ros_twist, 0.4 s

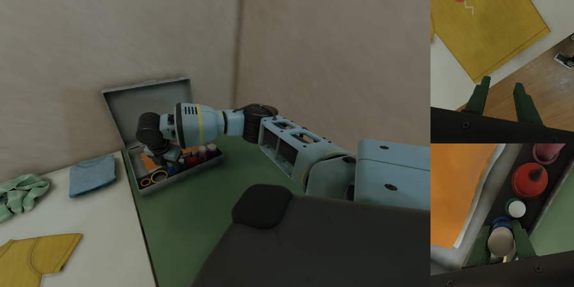R 575 -313 829, 9 -25 -97, -94 -34 0, 30. L 424 296 947, 21 -1 -98, -92 -34 -19, 37. Base. Head -53 37. Camera 186 -69 1264, 48 -64 -60, -80 -60 0

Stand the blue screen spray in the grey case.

right_twist: {linear: {x: 0.002, y: 0.001, z: -0.012}, angular: {x: 0.00, y: 0.00, z: 0.00}}
right_gripper: {position: 0.000}
left_twist: {linear: {x: 0.000, y: 0.000, z: 0.000}, angular: {x: 0.00, y: 0.00, z: 0.00}}
left_gripper: {position: 0.037}
cmd_vel: {linear: {x: 0.000, y: 0.000}, angular: {z: 0.000}}
head: {pan: 0.00, tilt: 0.00}
